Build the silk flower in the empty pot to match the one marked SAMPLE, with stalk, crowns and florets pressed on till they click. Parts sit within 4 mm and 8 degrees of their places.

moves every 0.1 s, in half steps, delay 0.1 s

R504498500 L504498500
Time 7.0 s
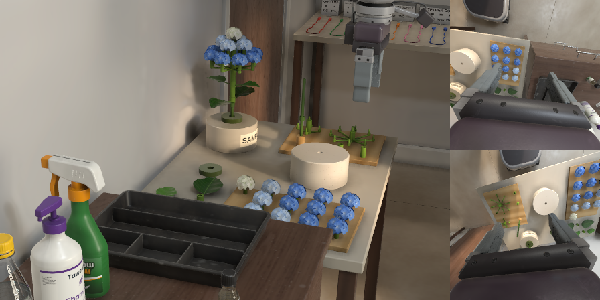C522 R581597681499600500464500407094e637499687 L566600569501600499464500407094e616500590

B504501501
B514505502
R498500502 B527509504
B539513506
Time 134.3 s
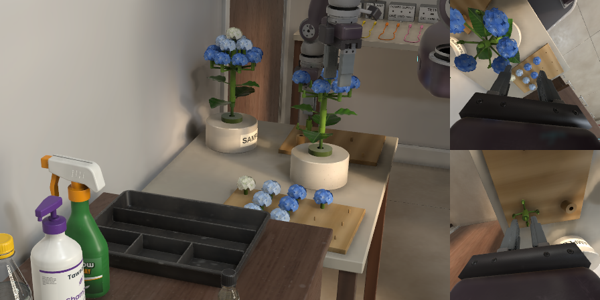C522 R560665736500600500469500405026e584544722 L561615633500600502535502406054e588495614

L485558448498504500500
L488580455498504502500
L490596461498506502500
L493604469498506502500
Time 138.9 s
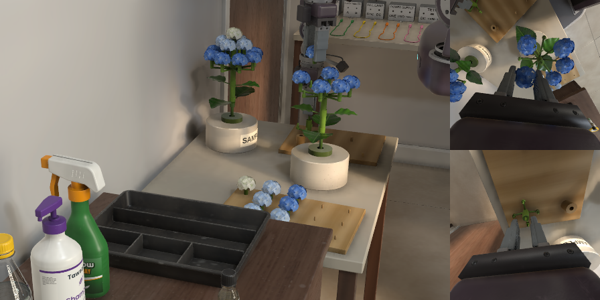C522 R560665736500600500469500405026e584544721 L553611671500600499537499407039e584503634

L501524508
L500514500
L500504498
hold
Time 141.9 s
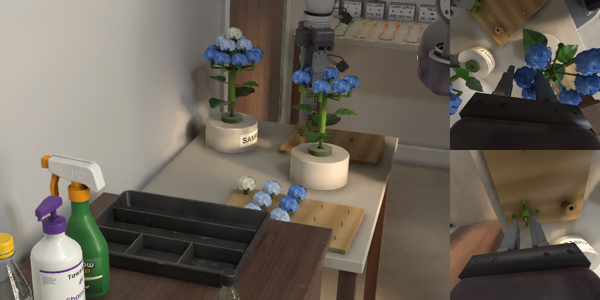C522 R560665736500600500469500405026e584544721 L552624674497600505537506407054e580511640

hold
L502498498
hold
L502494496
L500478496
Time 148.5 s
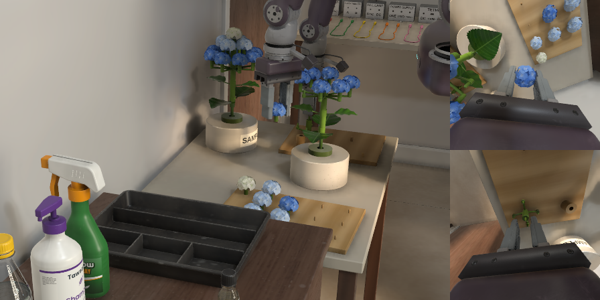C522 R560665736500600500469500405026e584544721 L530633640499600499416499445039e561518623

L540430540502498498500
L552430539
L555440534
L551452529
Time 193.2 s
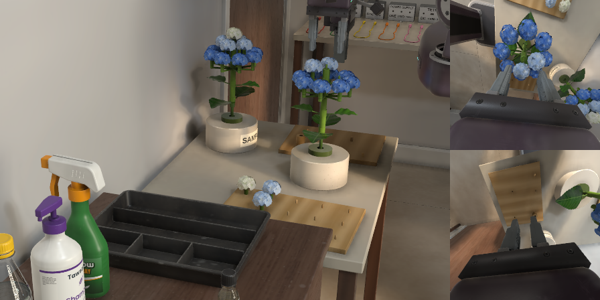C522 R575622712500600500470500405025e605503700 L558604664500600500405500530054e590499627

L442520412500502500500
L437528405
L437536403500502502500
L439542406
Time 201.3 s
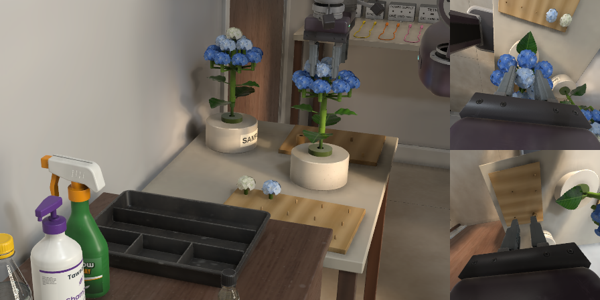C522 R575622712500600500470500405025e605503700 L557616652501600500405500530039e585502624

hold
hold
hold
L502494498500500502515
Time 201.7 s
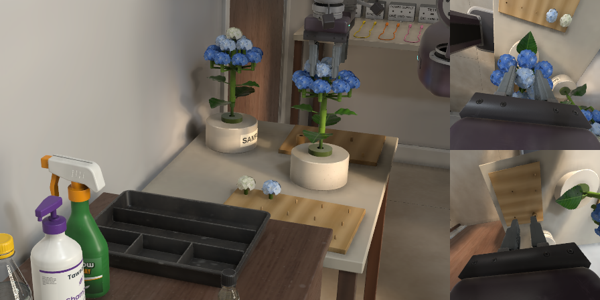C522 R575622712500600500470500405025e605503700 L557616652501600500405501530039e585502624

hold
hold
hold
L500500498
hold
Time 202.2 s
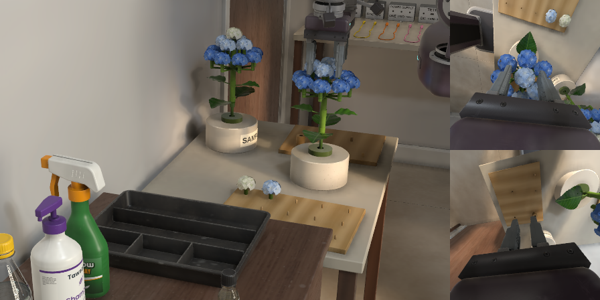C522 R575622712500600500470500405025e605503700 L557615652500600500405500530054e586501624

L502496498
L502478498
L502460498
L502458498
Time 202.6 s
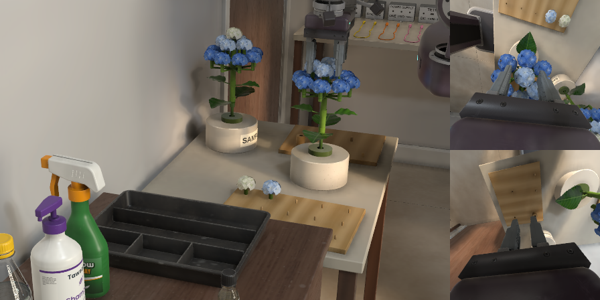C522 R575622712500600500470500405025e605503700 L557613652500600500405500530054e587500623

L502464496500498500500
L501480486500494500500
L501500472500490498500
L501524454498480498500
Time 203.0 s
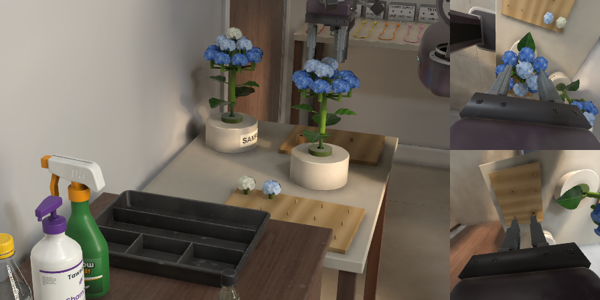C522 R575622712500600500470500405025e605503700 L557606651500600500404500528054e590497619

L500542440498470500500
L501556432500458502500
L497564429500450502500
L490566437500446502500
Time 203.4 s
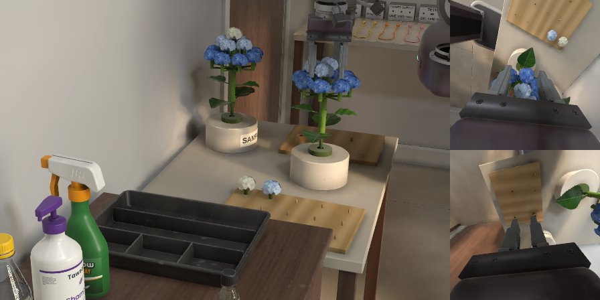C522 R575622712500600500470500405025e605503700 L557615639501600500400501506054e586499617

L481564448500446502500
L468566461498444500500
L457568470498442500500
L448570481500438502500
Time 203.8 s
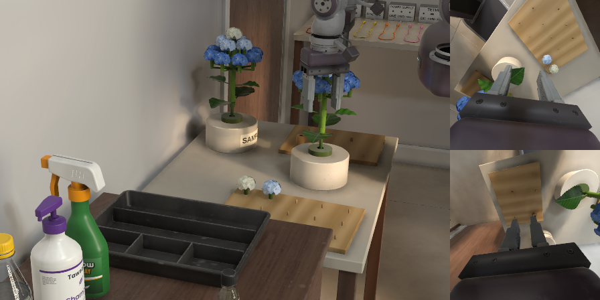C522 R575622712500600500470500405025e605503700 L553630628501600500406501465054e575508616

L440568492500438502500
L436572498500438502500
L436578502500440502500
L447580503500448502500
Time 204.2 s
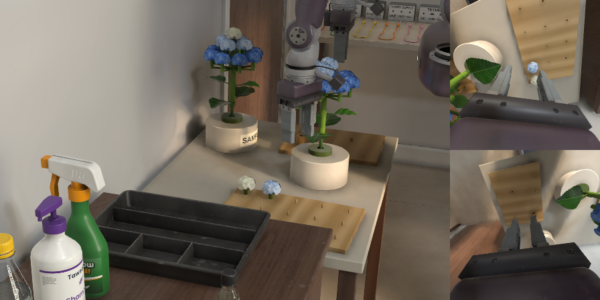C522 R575622712500600500470500405025e605503700 L540646625502600500432501426054e560523617

L462578502500458504500
L478566502500470504500
L490550501500480502500
L498526500
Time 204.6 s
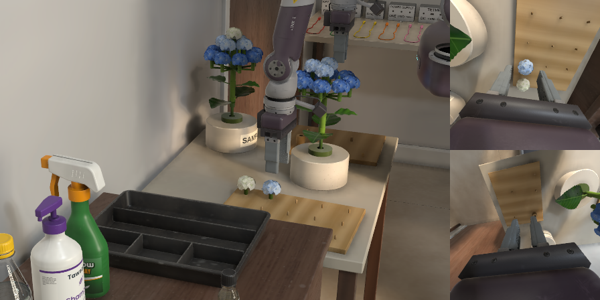C522 R575622712500600500470500405025e605503700 L531663625501600500460500409054e552539618

L500506500
hold
hold
L500510500
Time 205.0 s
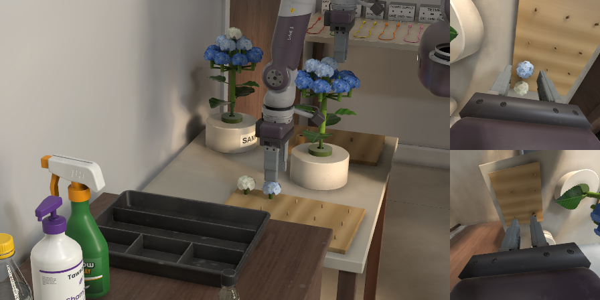C522 R575622712500600500470500405025e605503700 L530666625501600500463500407054e551543619

L498524500
L496532498
L498534498
L500530498502498502500
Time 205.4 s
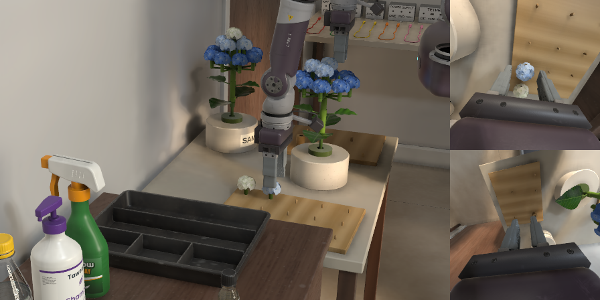C522 R575622712500600500470500405025e605503700 L529671625501600500463500407054e550547619

L502522500
hold
hold
L500498498
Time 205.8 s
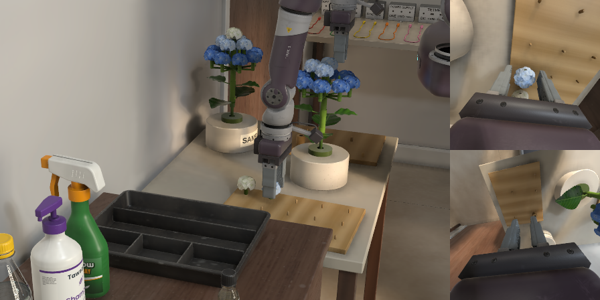C522 R575622712500600500470500405025e605503700 L529676625500600500464500407054e549552619

hold
hold
L502498500
L502498500500500500460
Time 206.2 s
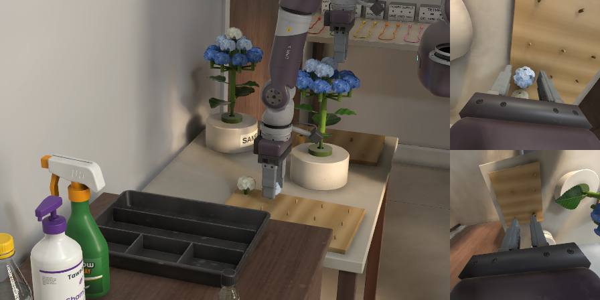C522 R575622712500600500470500405025e605503700 L529676625500600500464500407054e549552619

L502498500500500500460
L502498500500500500461
hold
hold
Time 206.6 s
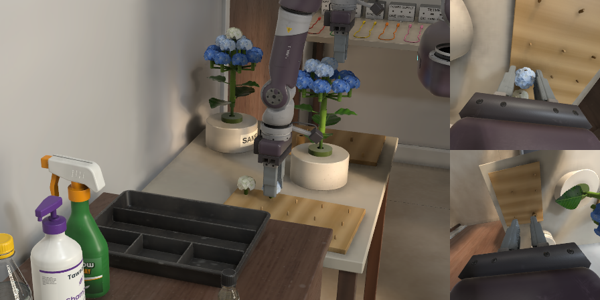C522 R575622712500600500470500405025e605503700 L529676625500600500464500407039e549552619

hold
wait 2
L502486500
L502466500
L502438498
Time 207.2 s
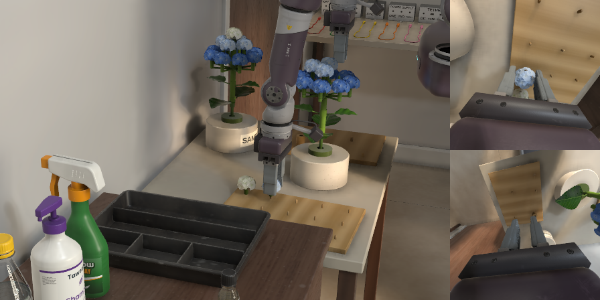C522 R575622712500600500470500405025e605503700 L529674625500600500464500407039e549551619

L500408500
L504388500
L512380499
L524378500498498498500
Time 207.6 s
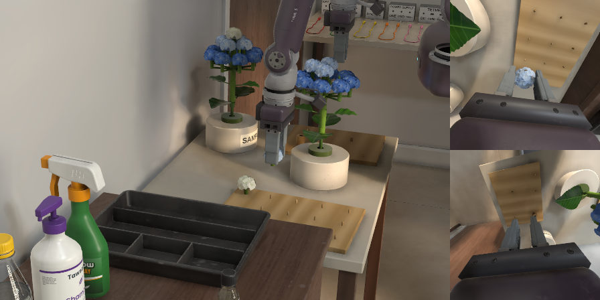C522 R575622712500600500470500405025e605503700 L530653625499600501464500407039e554534617

L536382500
L550396501498498498500
L560416502500496498500
L566434503
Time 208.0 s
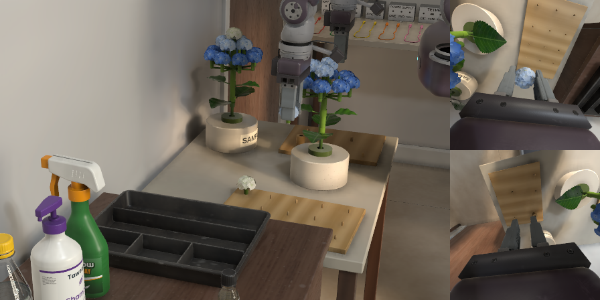C522 R575622712500600500470500405025e605503700 L538629626499600500466499406039e567512614

L576444506500498496500
L577452514
L570456523498498498500
L563454536
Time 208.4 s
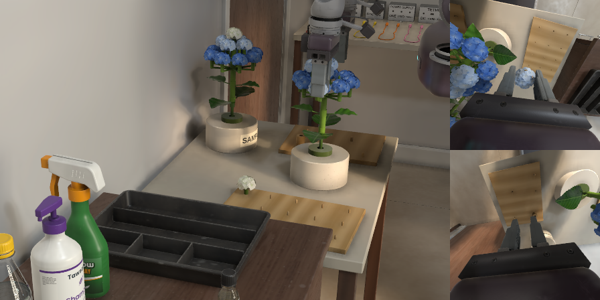C522 R575622712500600500470500405025e605503700 L554617628499600500467500406039e582500612

L553452550500498498500
L546452567502496496500
L538450584
L530458587
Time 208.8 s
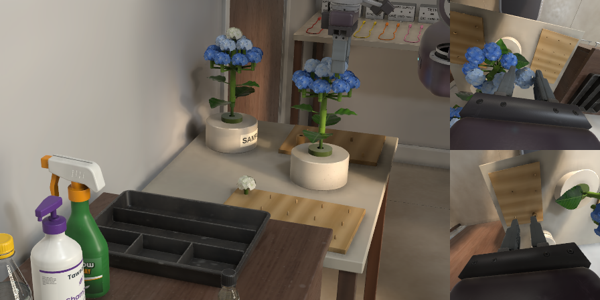C522 R575622712500600500470500405025e605503700 L564607641499600499469499405039e594494613

L523472577
L514490560502498498500
L510508541
L508522523
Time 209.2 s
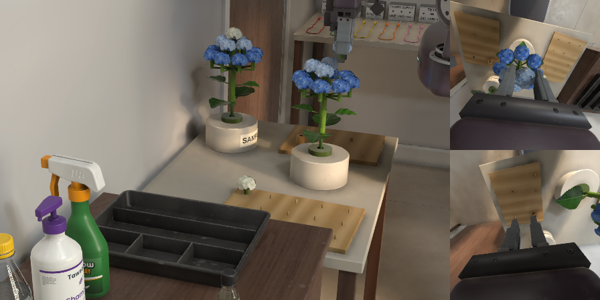C522 R575622712500600500470500405025e605503700 L568602656500600500470499405039e597494619

L505528511
L502522504
hold
hold
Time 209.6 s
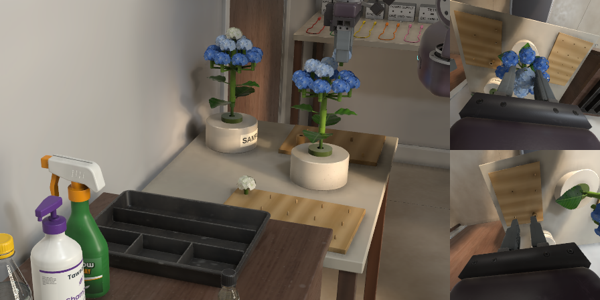C522 R575622712500600500470500405025e605503700 L568608659500600500470500405039e595497623

hold
hold
hold
L500508496496500502500
L499518494491500505500
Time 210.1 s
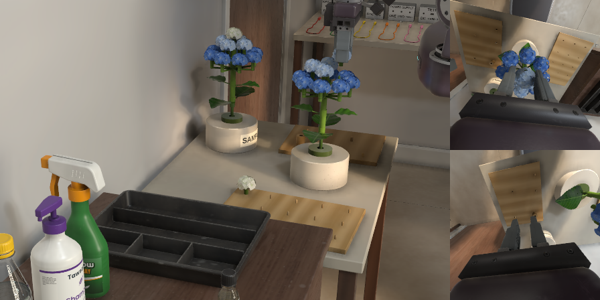C522 R575622712500600500470500405025e605503700 L568608659500600500470500405039e595497623

L498522496
L500522496
L502518498
L502516498
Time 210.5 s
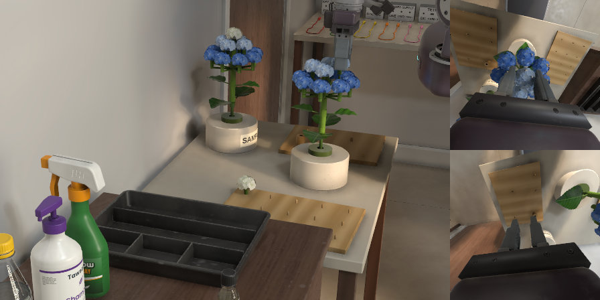C522 R575622712500600500470500405025e605503700 L568613658498600496470496405039e593499627

hold
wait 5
L502500496
hold
hold
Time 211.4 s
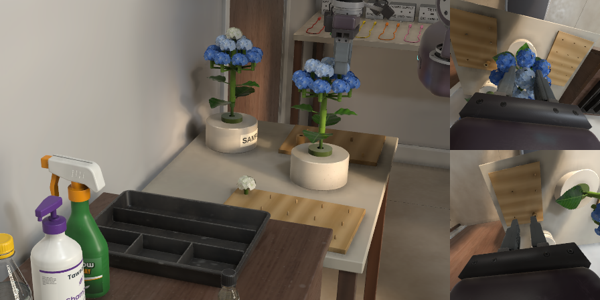C522 R575622712500600500470500405025e605503700 L568614658498600497470496405039e592500628

L500502496
L500508496
L502516496
L502518496
L500518496
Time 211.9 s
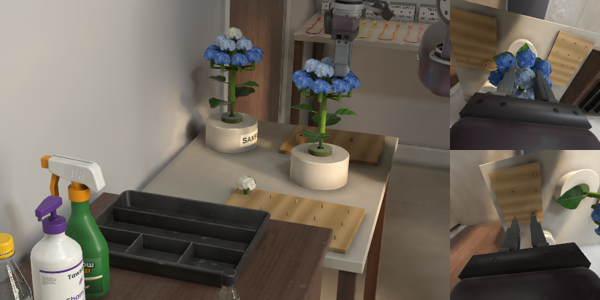C522 R575622712500600500470500405025e605503700 L568616658498600497470496405039e592501628

L500514496
L500506496
L500496496
hold
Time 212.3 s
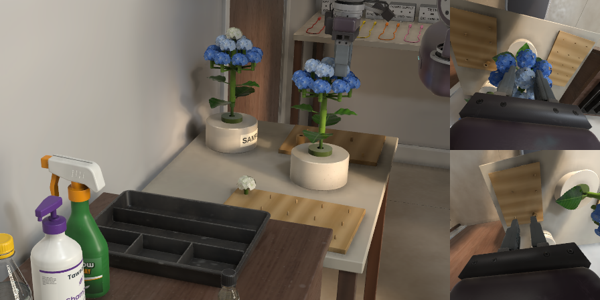C522 R575622712500600500470500405025e605503700 L568616658498600497470496405039e592501629

L502496496
hold
hold
L502498498
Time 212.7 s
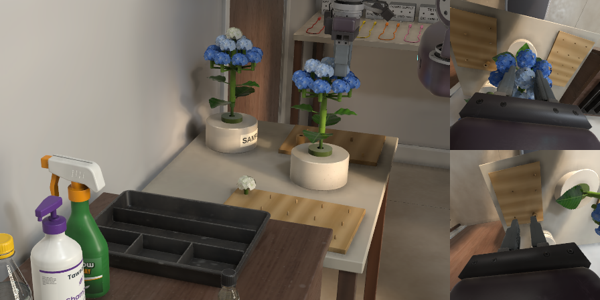C522 R575622712500600500470500405025e605503700 L568616658498600497470496405039e592501628

hold
hold
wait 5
L502498498500500500515
hold
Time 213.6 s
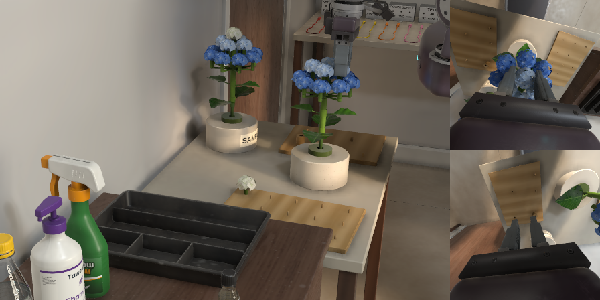C522 R575622712500600500470500405025e605503700 L568616658498600496470496405039e592501629

hold
hold
hold
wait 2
L502484498
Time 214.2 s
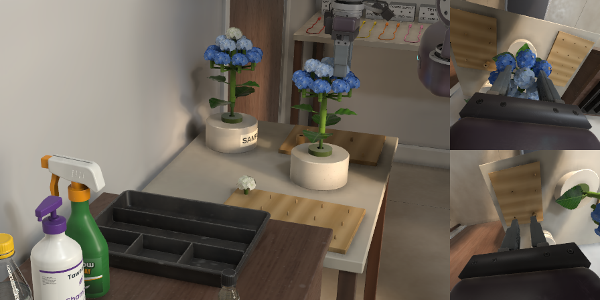C522 R575622712500600500470500405025e605503700 L568616658498600496470496405054e592501629

L500462496
L500452496
L500458496
L491468491500502498500
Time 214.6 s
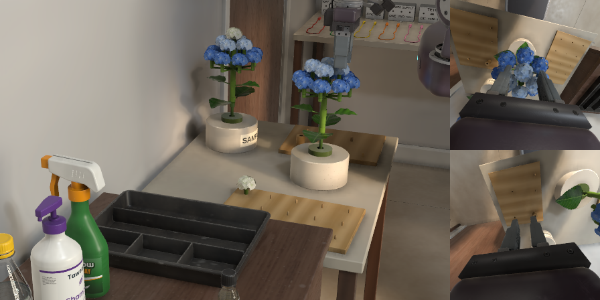C522 R575622712500600500470500405025e605503700 L568609658498600497470496405054e594498625

L475478485500504498500
L452488477502506500500
L433496467502510500500
L414504457502516498500
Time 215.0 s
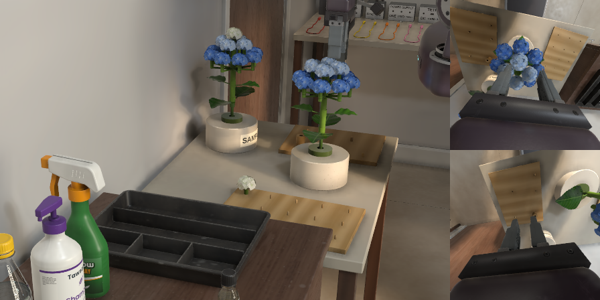C522 R575622712500600500470500405025e605503700 L562604655499600498467497405054e593496621

L398508450502522498500
L396514450502524500500
L406522455502522502500
L422530460500522504500
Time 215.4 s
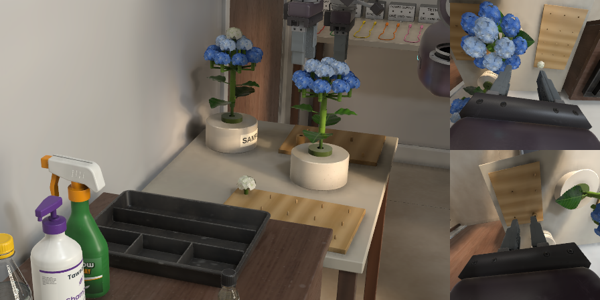C522 R575622712500600500470500405025e605503700 L541606645501600500454500411054e581499618

L433538465500520504500
L443552470500520502500
L446568473500522502500
L452586475500526504500
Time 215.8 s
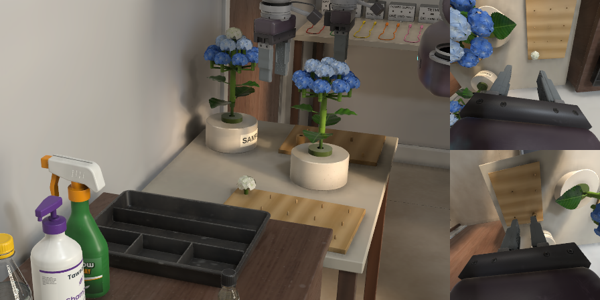C522 R575622712500600500470500405025e605503700 L526615637501600500440501420054e569507617

L460604478500528504500
L468616483500528502500
L477622486500526502500
L485622490500522504500
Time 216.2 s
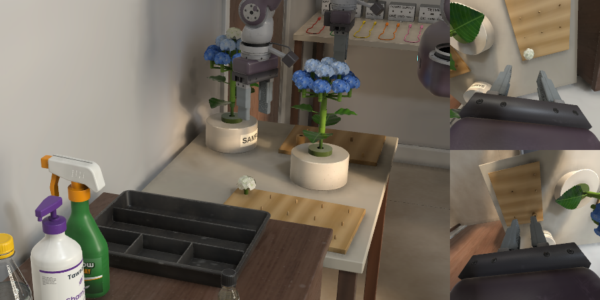C522 R575622712500600500470500405025e605503700 L517637633501600500425501434054e555524618

L492624495500520504500
L498610496500516504500
L502594498
L502568500
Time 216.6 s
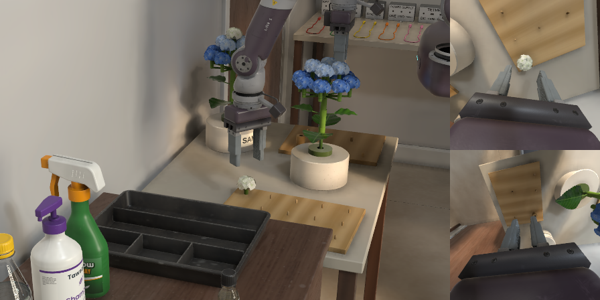C522 R575622712500600500470500405025e605503700 L514663631501600499416500446054e547546620

L504548500
L502526500
L502510500
hold
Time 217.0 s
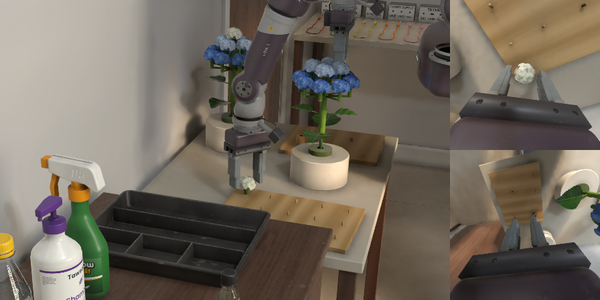C522 R575622712500600500470500405025e605503700 L514674631500600499416500446054e546556620

hold
L502498498500502500460
L502498498500502500460
L502498500500500500460
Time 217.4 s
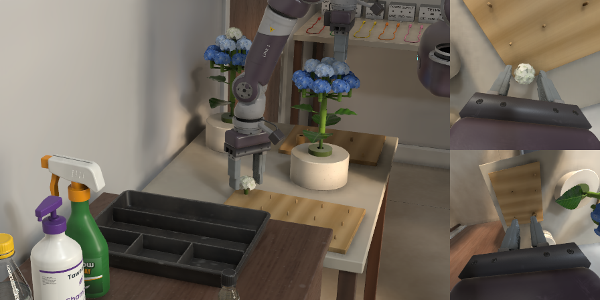C522 R575622712500600500470500405025e605503700 L514675631500600499415500447053e546557620

L502498500500500500490
L502498500502500500490
L502498500502500500490
hold
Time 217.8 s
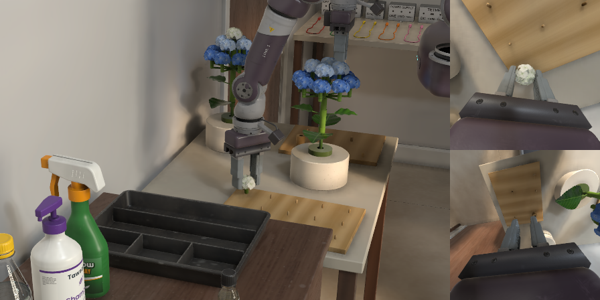C522 R575622712500600500470500405025e605503700 L514675631500600500415500447039e546556620

hold
hold
L502486500
L502466500
L502440500
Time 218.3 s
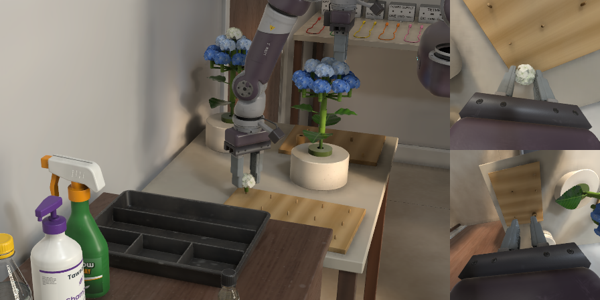C522 R575622712500600500470500405025e605503700 L514673631500600500415500447039e546555620

L502414500
L504394500
L510382505
L517380510498498498500
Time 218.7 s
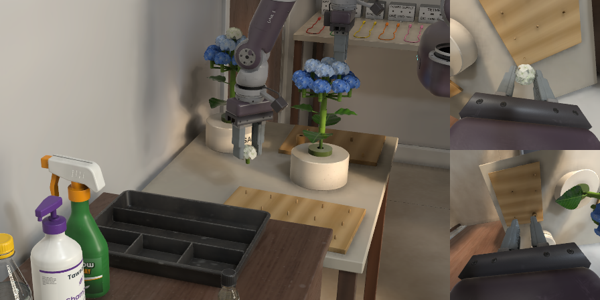C522 R575622712500600500470500405025e605503700 L514653631499600501415499447039e549540619

L525384515
L532388519
L544392526
L553402533
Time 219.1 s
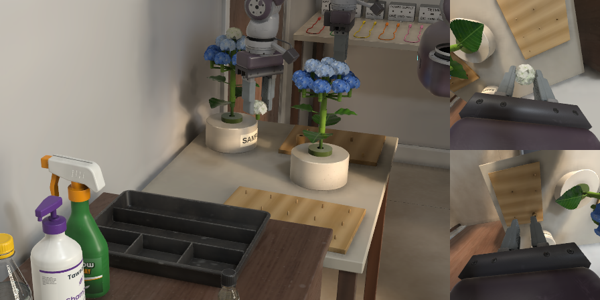C522 R575622712500600500470500405025e605503700 L520628635499600500416499446039e560519618

L559416536
L566428541500498496500
L576436548
L583442552
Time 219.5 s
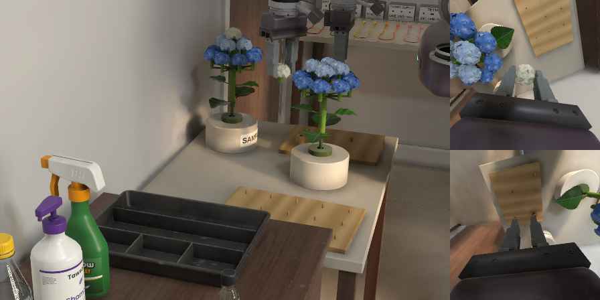C522 R575622712500600500470500405025e605503700 L534611644499600500417499445039e574505619

L589446555
L587452551
L576462544
L557476534
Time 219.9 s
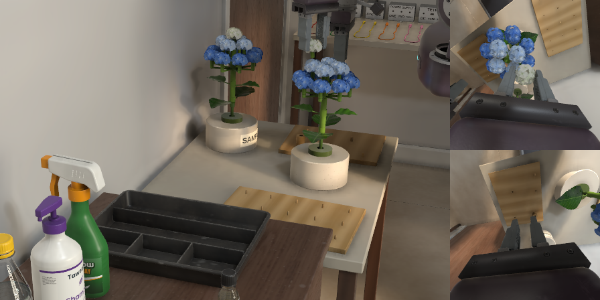C522 R575622712500600500470500405025e605503700 L551600656499600500417499445039e588497620

L542490524
L525504515
L512516505
L504514500
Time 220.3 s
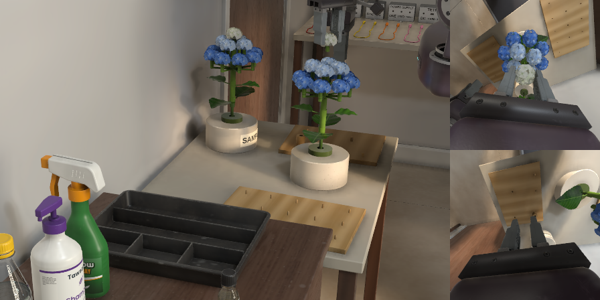C522 R575622712500600500470500405025e605503700 L559599661500600500417500445039e593495621

hold
L502500498
hold
hold
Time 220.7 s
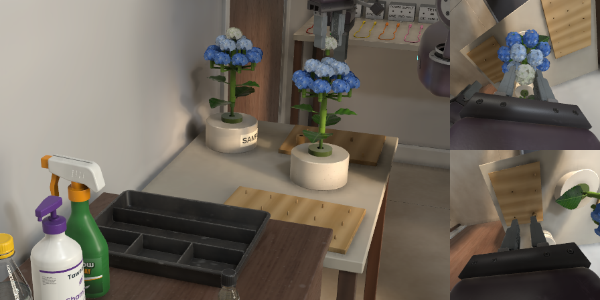C522 R575622712500600500470500405025e605503700 L559600661500600500417500445039e592496622

L502504498497500506500
L502514498493500513500
L502520498493500513500
L502520498
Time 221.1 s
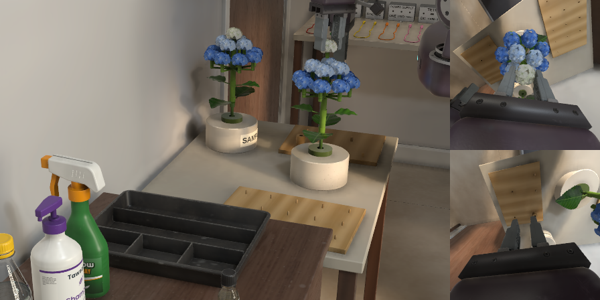C522 R575622712500600500470500405025e605503700 L559603661494600496417493445039e593497624

L502520498
L502518496
L502512496
hold
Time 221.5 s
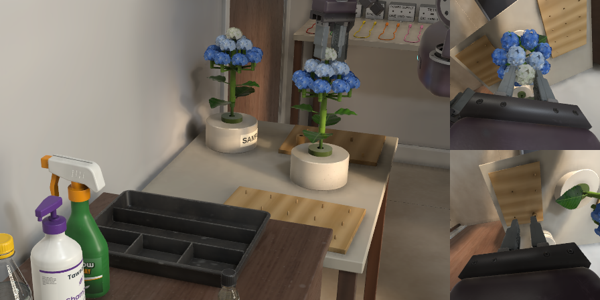C522 R575622712500600500470500405025e605503700 L559607661493600495417491445039e592499626

hold
hold
L500504498
L500510498
L500514498
